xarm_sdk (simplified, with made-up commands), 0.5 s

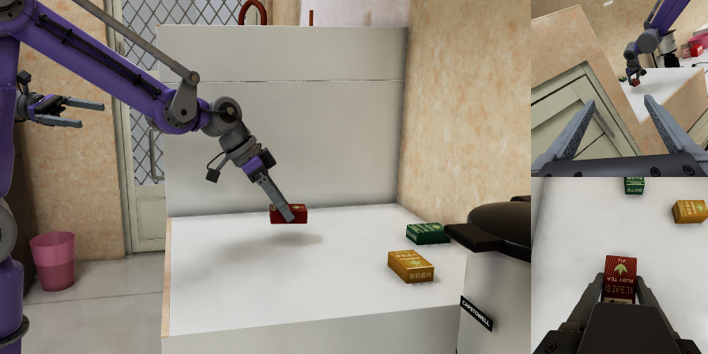R 413 -443 64, 34 -45 -83, -80 -60 0, 49. L 307 51 243, 30 -95 -11, -91 -25 -34, 80. Camera -371 -925 370, 80 55 -25, 56 -83 0
right.set_servo_cartesian([413.4, -442.7, 63.7, -179.9, -34.3, -53.1])
right.set_gripper_position(523)
left.set_servo_cartesian([307.0, 50.9, 243.0, -107.1, -69.0, -146.2])
left.set_gripper_position(850)

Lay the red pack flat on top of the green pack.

right.set_servo_cartesian([476.4, -550.6, 85.3, -179.9, -34.6, -50.0])
right.set_gripper_position(509)
left.set_servo_cartesian([307.2, 50.7, 242.9, -107.2, -69.0, -146.1])
